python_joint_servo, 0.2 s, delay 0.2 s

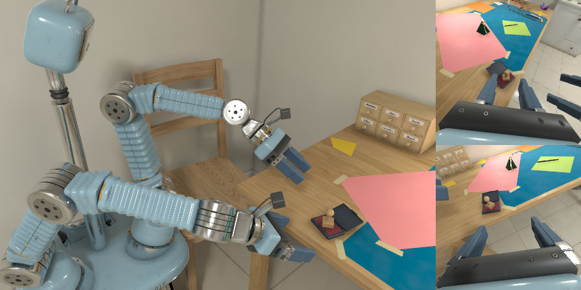R joints -50 42 -15 69 41 39 121, 543 275 92, 26 81 -53, 95 -31 -1, 94. L joints 69 -36 34 114 30 32 147, 441 411 150, 77 31 -56, 37 -93 0, 46. Torso joints 247. Camera 855 -192 656, -67 54 -52, 63 78 0
right.servo_j([-0.871, 0.739, -0.266, 1.201, 0.724, 0.687, 2.116])
right.gripper.move(0.094)
left.servo_j([1.208, -0.622, 0.588, 1.988, 0.526, 0.556, 2.568])
left.gripper.move(0.046)
torso.move(0.247)

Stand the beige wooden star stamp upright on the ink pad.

finish()
